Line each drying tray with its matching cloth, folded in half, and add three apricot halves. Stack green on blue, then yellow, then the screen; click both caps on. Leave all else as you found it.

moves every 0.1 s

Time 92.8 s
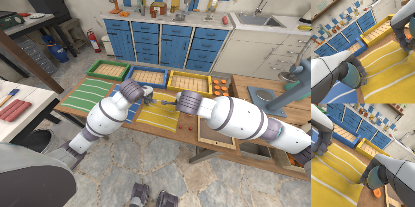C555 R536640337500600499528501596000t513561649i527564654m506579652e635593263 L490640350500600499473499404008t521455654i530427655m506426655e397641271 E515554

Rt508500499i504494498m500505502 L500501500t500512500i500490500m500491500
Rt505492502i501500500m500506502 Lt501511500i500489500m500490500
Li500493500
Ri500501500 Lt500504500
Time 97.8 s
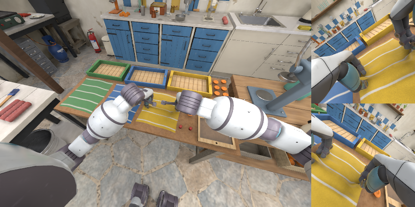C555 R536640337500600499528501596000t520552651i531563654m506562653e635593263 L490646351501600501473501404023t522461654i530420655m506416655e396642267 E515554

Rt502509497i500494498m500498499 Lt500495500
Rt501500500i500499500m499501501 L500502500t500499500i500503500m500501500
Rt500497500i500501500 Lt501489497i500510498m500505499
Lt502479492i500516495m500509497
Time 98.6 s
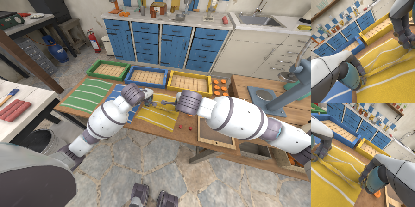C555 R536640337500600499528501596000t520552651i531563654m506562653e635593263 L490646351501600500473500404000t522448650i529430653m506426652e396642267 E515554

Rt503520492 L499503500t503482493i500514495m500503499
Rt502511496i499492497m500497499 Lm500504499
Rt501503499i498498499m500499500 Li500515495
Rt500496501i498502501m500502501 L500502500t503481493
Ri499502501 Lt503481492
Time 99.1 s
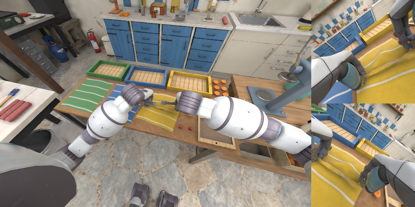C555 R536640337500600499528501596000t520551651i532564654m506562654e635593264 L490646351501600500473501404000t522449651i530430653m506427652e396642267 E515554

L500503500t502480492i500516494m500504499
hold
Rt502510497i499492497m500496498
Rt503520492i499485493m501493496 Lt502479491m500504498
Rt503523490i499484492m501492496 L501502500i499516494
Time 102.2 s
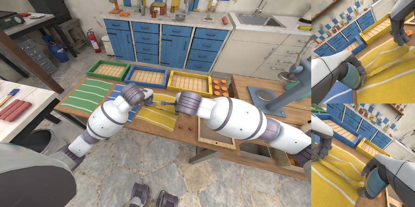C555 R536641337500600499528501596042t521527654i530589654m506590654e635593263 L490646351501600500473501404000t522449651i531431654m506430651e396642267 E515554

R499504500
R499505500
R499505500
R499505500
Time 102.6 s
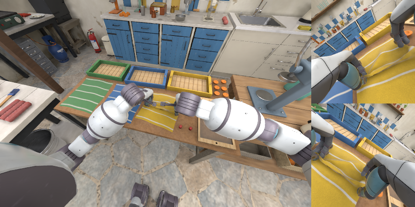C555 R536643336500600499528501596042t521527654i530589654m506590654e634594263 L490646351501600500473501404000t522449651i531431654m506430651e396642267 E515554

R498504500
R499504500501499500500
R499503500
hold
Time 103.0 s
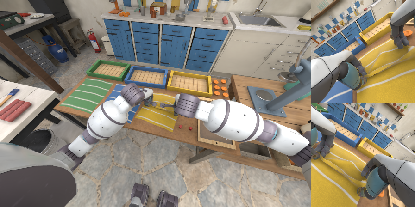C555 R535644336500600500527500596042t521527654i530589654m506590654e634595263 L490646351501600500473501404000t522449651i531431654m506430651e396642267 E515554

Li498516493
hold
hold
Lm500502500
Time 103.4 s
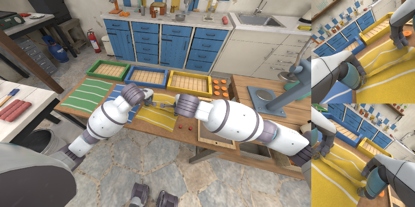C555 R535644336500600500527500596042t521527654i530589654m506590654e634595263 L490646351501600500473501404000t521449651i529430654m506430651e396642267 E515554

hold
hold
Lt503478491
R500502501 Li501517493
R500505501
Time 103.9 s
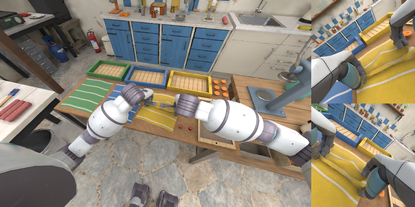C555 R535645337500600500527500596042t521527654i530589654m506590654e634595263 L490646351501600500473501404000t522448651i530430654m506430652e396642267 E515554

R500507501499501500500 Lm500502499
R500506500
R500504500
R500503500
hold
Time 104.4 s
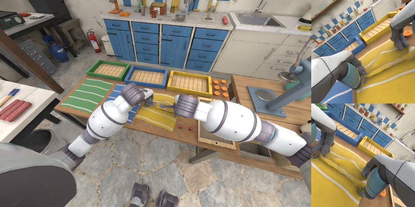C555 R535646337500600499528501596042t521527654i530589654m506590654e634596263 L490646351501600500473501404000t522448651i531430654m506431651e396642267 E515554

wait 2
Rt500500499
Rm500499500
Rm500499501
Ri500501501
Rt500501500
Rt501505500i500498500m500499500
Rt500499501i500499500
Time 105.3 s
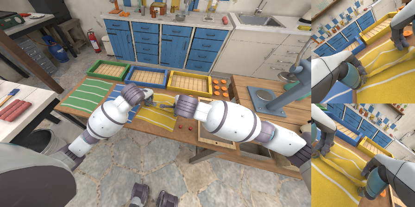C555 R535646337500600500528500596039t522529653i530588655m506589655e634596263 L490646351501600500473501404000t522448651i531430654m506431651e396642267 E515554

Rt500501501i500495500m500495500
Rt500503500i500495500
Rt500505500i500494500m500495500
Rt500505500i500493500m500494500
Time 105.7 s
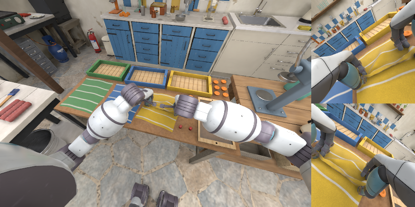C555 R535646337500600500528500596033t522532653i530587655m506584655e634596262 L490646351501600500473501404000t522448651i531430654m506431651e396642267 E515554

Rt500504500i500492499m500494500
R499503498t500504500i500491499m500494500
Rt500504500i500490499m500494500
Rt500504500i500491499m500494500
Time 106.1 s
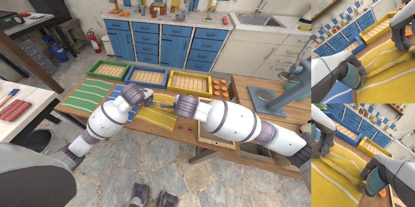C555 R535646337500600500528500596022t522537653i530582656m506576655e634596262 L490646351501600500473501404000t522448651i531430654m506431651e396642267 E515554

R500503499t500504500i500490499m500494500
Rt500504500i500491499m500494500
Rt500505500i500491499m500494500
Rt499505500i500490499m500494500
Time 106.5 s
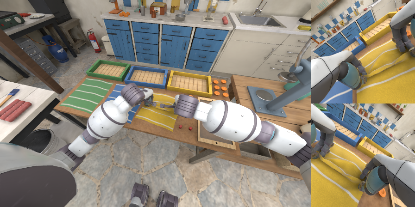C555 R535646337500600500528500596010t522542653i530576656m506569655e634596262 L490646351501600500473501404000t522448651i531430654m506431651e396642267 E515554

Rt499505500i500490499m500494500
R499503498t500505500i500489498m500493499
R499503498t500505500i500487498
Rt500505499i500490498
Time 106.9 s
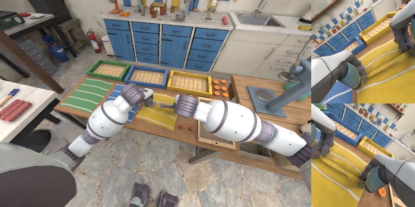C555 R535646337500600500528500596000t522547654i530568656m506562655e634596262 L490646351501600500473501404000t522448651i531430654m506431651e396642267 E515554

Rt500506500i500491498
Rt500504500
Rt501509497i499490497m501496498
Rt502521492i499482493m501492496
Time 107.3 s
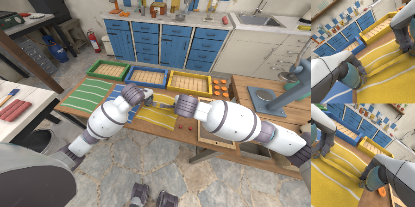C555 R535646337500600499528501596000t522548654i530566656m506562655e634596263 L490646351501600500473501404000t522448651i531430654m506431651e396642267 E515554

Rt503530487i498475490m501489494
R500503500t503531487
Rm501490495
hold
R501502500
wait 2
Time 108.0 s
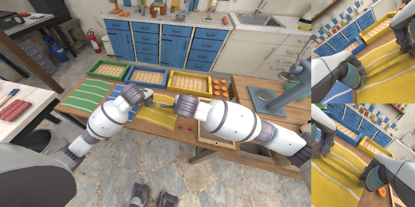C555 R535646337500600499528501596000t521548654i532563655m505560654e634596263 L490646351501600500473501404000t522448651i531430654m506431651e396642267 E515554

R500503500
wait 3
R501502500
hold
hold
R500503500
hold
hold
R501502500
R501500500 L500500500
R500497500 L500497499
R500493500 L500492500
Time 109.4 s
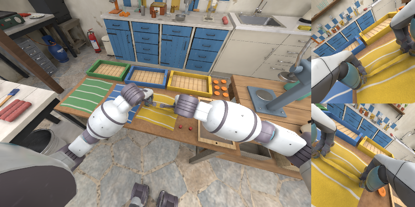C555 R535646336500600499528501596000t521548654i532563655m505560654e634596262 L490646351501600500473500404000t522448651i531430654m506431651e396642267 E515554

R500488501 L500487500
R500484501 L500484500
R500483501501500500500 L500484499499501501500
R500483500 L500483500
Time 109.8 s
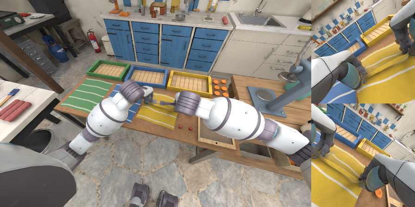C555 R535640337500600500528500596000t521548654i532563655m505560654e634595264 L490640351500600500472500404000t522448651i531430654m506431651e398641270 E515554

R500484500e502491505 L500483501
R500484500 L500484500
R501486501500499499500 L500486500
R500489500 L500488500
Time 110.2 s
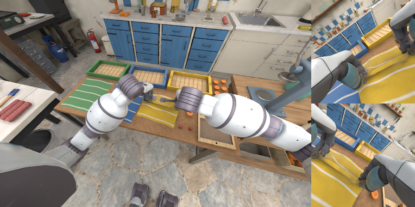C555 R535634337500600500527500596000t521548654i532563655m505560654e634592265 L490634351500600500472500404000t522448651i531430654m506431651e399640275 E515554

R500492500 L500493500
L500496500
hold
R500500500
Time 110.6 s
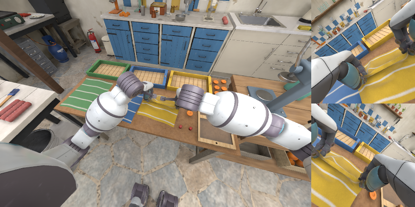C555 R535632337501600500527500596000t521548654i532563655m505560654e634591266 L490632351500600499472499404000t522448651i531430654m506431651e400640276 E515554

hold
hold
Le492494505
Le480484513
Le470474520
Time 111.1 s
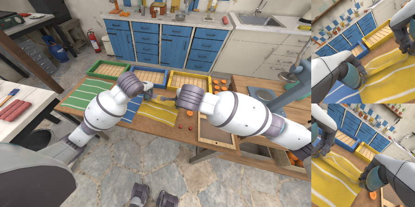C555 R535632337501600500527500596000t521548654i532563655m505560654e634591266 L490632351499600500472499404000t522448651i531430654m506431651e396637279 E515554

Le468470522
Le470469522
Le472468521
Le474467520
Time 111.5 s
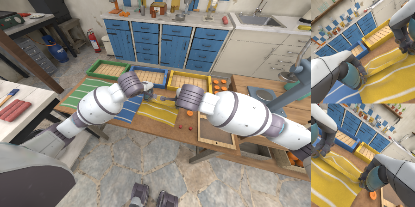C555 R535632337501600500527500596000t521548654i532563655m505560654e634591266 L490632351499600500472500404000t522448651i531430654m506431651e385625287 E515554

Le476467520
Le479467519
Le481467519
Le483466518
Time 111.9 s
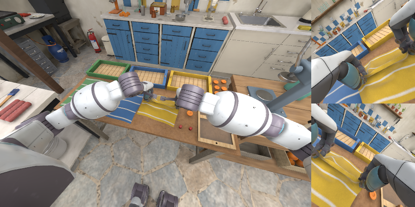C555 R535632337501600500527500596000t521548654i532563655m505560654e634591266 L490632351499600500472500404000t522448651i531430654m506431651e376612295 E515554

Le484467517
Le489474513
hold
hold
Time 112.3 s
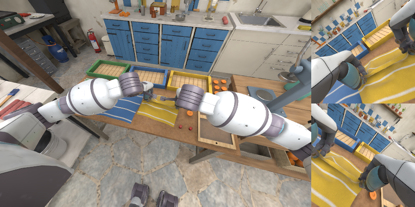C555 R535632337501600500527500596000t521548654i532563655m505560654e634591266 L490632351500600500472499404000t522448651i531430654m506431651e372602301 E515554

L500500500
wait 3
R500499500 L500499500
R500497500 L500497500
R500493500 L500493500
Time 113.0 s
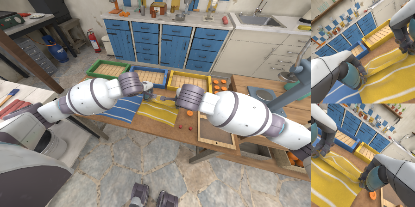C555 R535631337500600500527500596000t521548654i532563655m505560654e634591266 L490631351500600499472499404000t522448651i531430654m506431651e372602301 E515554

R500488501 L500488500
R500481501 L500481500
R500475501500501501500e501488508 L499476500
R500472500e501486509 L500473500500499500500
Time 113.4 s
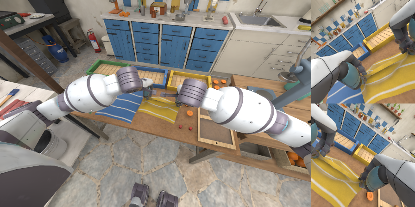C555 R535624337500600500527500596000t521548654i532563655m505560654e634588268 L490624351500600500472500404000t522448651i531430654m506431651e373600303 E515554

R501471500e501486509 L500471500e504489512
R501471501e500487509 L501471500
R502471502e500486509 L500471502
R504474504e501487507 L503475503
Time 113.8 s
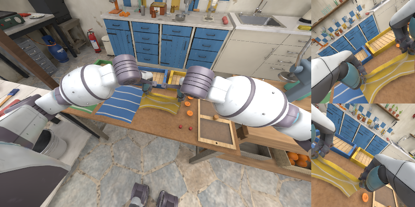C555 R536613337500600500528500596000t521548654i532563655m505560654e635582271 L490613351500600500473500404000t521447651i531430654m506431651e374596308 E515554

R507476507e503487503 L507476506
R513482510e506488499 L513481509
R518485513e509489495 L517485513
R521488515e510490493 L520489516
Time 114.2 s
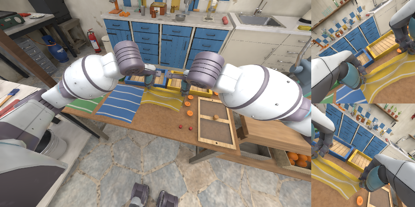C555 R540605341500600500528500596000t521548654i532563655m505560654e637578271 L494605354500600499473499404000t521447651i531430654m506431651e381595314 E515554

R521488517e510489492 L522489517
R522490517e511490491 L522490516
R522490516 L521489516501500500500
R522490516 L520490516
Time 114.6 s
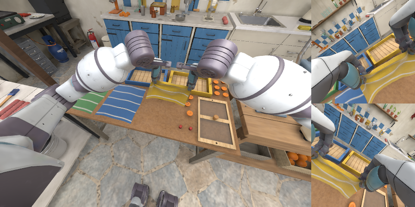C555 R549601347500600500528500596000t521548654i532563655m505560654e641574268 L503601361500600499473499404000t521447651i531430654m506431651e392595321 E515554

R520490516 L520491515
R516492513 L517492513
R512494509 L512495509
R508496506 L507496506
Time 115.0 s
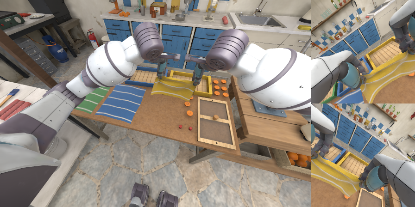C555 R555597353500600500528500596000t521548654i532563655m505560654e643571266 L510597366500600500473500404000t521447651i531430654m506431651e400595326 E515554

R504498503
hold
L500500500
hold
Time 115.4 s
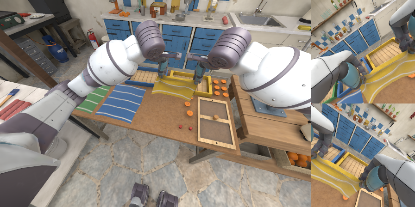C555 R557597353500600500528500596000t521548654i532563655m505560654e644571266 L511597366500600500473500404000t521447651i531430654m506431651e401594327 E515554

hold
hold
hold
hold
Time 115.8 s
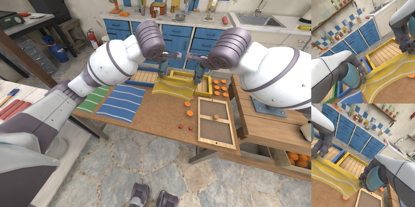C555 R557597353500600500528500596000t521548654i532563655m505560654e644571266 L511597367500600500473500404000t521447651i531430654m506431651e401594327 E515554

hold
hold
hold
hold
